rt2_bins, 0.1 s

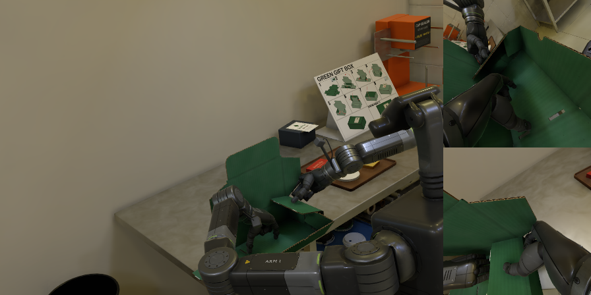R 596 -57 87, 10 87 -48, 90 -28 -33, 45, tips 20 6 124, 15 89 126, 6 44 71, -10 41 63, -21 40 57. L 567 95 16, 14 -1 -99, 5 100 0, 59, tips 15 4 124, 15 -97 125, 6 -44 74, -10 -40 66, -21 -39 59. Base. Camera -532 926 914, 77 -51 -38, -60 -79 -14

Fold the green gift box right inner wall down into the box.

0 128 128 128 128 128 128 131 128 128 128 128 128 128 128 128 128 128 128 128 128 128 128 128 129 132 128 127 128 138 128 128 128 128 128 128 128 128 128 128 128 128 128 128 128 128 128 128
